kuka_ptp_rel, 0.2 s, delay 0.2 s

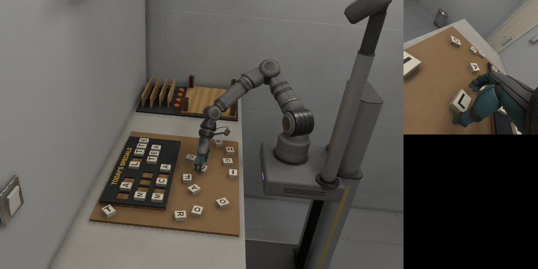R joints 67 59 73 120 -35 33 -54, 426 72 45, 0 0 -100, 30 95 0, 64, tips 13 1 105, 18 77 105, 3 78 105. Torso joints 573. Base. Camera 394 1312 939, 3 -86 -52, -100 -7 6

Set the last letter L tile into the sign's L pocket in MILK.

PTP_REL {A1 -0.43, A2 0.31, A3 -0.60, A4 -0.24, A5 -0.21, A6 -0.33, A7 -0.15}
GRIP(37.8)
SET_thumb({thumb_x 0.1, thumb_y 5.0, thumb_z 0.0})
SET_index({index_x 0.0, index_y -6.1, index_z 0.0})
SET_middle({middle_x 0.0, middle_y -6.8, middle_z 0.0})
